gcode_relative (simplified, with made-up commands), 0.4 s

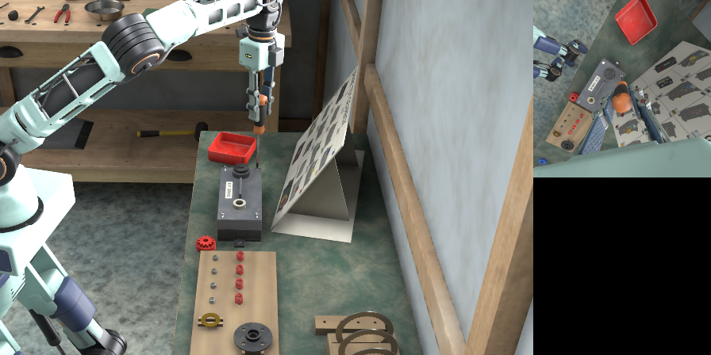R 482 408 242, -1 -1 -100, 43 90 -1, 32. Base. Camera 799 -1054 1051, -16 81 -56, 98 22 3

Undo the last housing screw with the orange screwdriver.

G91 G1 X-2.6 Y-1.1 Z-0.2 A-0.3 B-0.5 C-48.9 S0.0
